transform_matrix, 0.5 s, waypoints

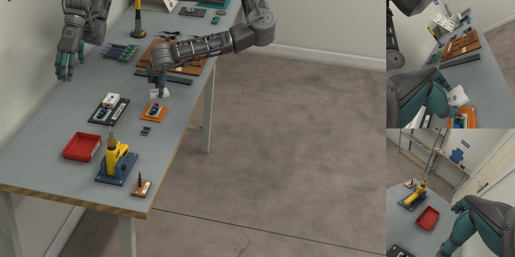R 609 -184 1038, 0 0 -100, 100 0 0, 96, tips 15 -12 123, 21 106 124, 4 106 125, -13 107 122. L 382 33 865, -1 -1 -100, 88 47 -1, 24, tips 15 -19 124, 15 -71 125, 6 -45 63, -10 -42 56. Base. Camera 1992 474 1869, -80 -15 -57, -22 98 4
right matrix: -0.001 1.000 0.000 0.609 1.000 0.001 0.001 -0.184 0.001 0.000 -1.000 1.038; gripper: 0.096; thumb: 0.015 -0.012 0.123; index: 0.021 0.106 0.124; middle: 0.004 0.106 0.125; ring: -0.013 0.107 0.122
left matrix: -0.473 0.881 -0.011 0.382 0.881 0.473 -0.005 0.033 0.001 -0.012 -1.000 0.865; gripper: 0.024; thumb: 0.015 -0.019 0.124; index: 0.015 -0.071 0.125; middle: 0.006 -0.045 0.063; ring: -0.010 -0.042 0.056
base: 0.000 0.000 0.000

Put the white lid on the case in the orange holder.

right matrix: 0.000 1.000 0.000 0.609 1.000 0.000 0.000 -0.184 0.000 0.000 -1.000 1.038
left matrix: -0.966 0.258 -0.002 0.432 0.258 0.966 -0.021 0.027 -0.003 -0.020 -1.000 0.866; gripper: 0.009; thumb: 0.016 -0.030 0.122; index: 0.017 -0.061 0.123
